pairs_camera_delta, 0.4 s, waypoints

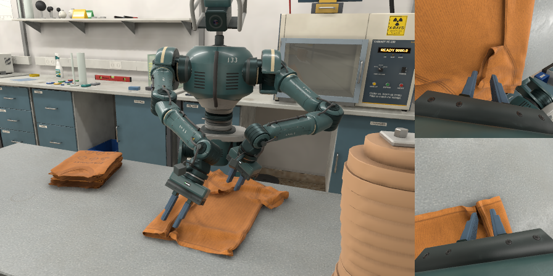R -98 221 842, -48 87 -9, -85 -43 30, 28. L 89 155 1065, -29 78 56, -59 -61 53, 30. Base. Camera 1302, 2 -96 -29

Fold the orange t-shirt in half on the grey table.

R: position x=+8 y=-47 z=+0 rotation rx=-0.1 ry=+1.6 rz=-7.5 grip=+3 | L: position x=+21 y=-42 z=-18 rotation rx=-4.4 ry=-1.7 rz=-5.0 grip=+3 | base forward=+0 left=+0 turn_left=+0.0
